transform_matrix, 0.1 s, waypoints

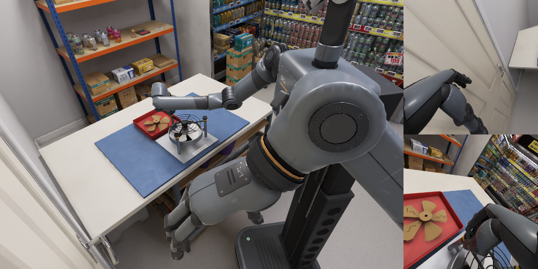R 532 -540 166, 2 -1 -100, -48 -88 0, 17, tips 16 28 124, 25 60 125, 6 62 124, -14 42 56. L 430 417 615, 0 0 -100, -100 0 0, 96, tips 17 13 122, 29 -106 123, 6 -107 125, -18 -107 121. Base. Camera 459 601 946, -6 -76 -65, -99 13 -5
right matrix: 0.878 -0.479 0.018 0.532 -0.479 -0.878 -0.006 -0.540 0.019 -0.003 -1.000 0.166; gripper: 0.017; thumb: 0.016 0.028 0.124; index: 0.025 0.060 0.125; middle: 0.006 0.062 0.124; ring: -0.014 0.042 0.056
left matrix: 0.000 -1.000 0.000 0.430 -1.000 0.000 0.000 0.417 0.000 0.000 -1.000 0.615; gripper: 0.096; thumb: 0.017 0.013 0.122; index: 0.029 -0.106 0.123; middle: 0.006 -0.107 0.125; ring: -0.018 -0.107 0.121
base: 0.000 0.000 0.000

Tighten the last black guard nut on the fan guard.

right matrix: 0.867 -0.498 0.005 0.530 -0.498 -0.867 -0.002 -0.540 0.006 -0.001 -1.000 0.168; gripper: 0.002; thumb: 0.017 0.030 0.123; index: 0.025 0.059 0.124; ring: -0.013 0.042 0.057
left matrix: 0.000 -1.000 0.000 0.430 -1.000 0.000 0.000 0.416 0.000 0.000 -1.000 0.616
